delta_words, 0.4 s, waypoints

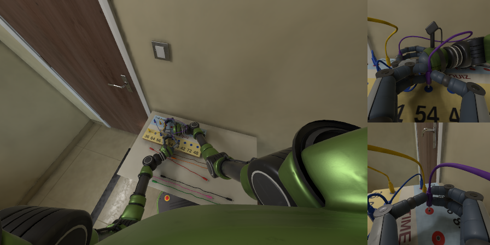R -146 786 499, -83 6 55, 55 -8 83, 5, tips 0 -10 128, 12 12 130, -12 12 130. L -78 784 385, 28 2 96, 96 7 -28, 5, tips 0 12 127, 12 -10 130, -12 -10 130. Base. Camera 859, 0 84 54, 100 0 0

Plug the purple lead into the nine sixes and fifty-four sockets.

R right 1 down 12 near 1 tipnear 2 tipright 3 close 5t500507496i500494496m500494497 L left 1 down 12 near 1 tipaway 0 close 5t500493497i500506497m500506497 B500500500
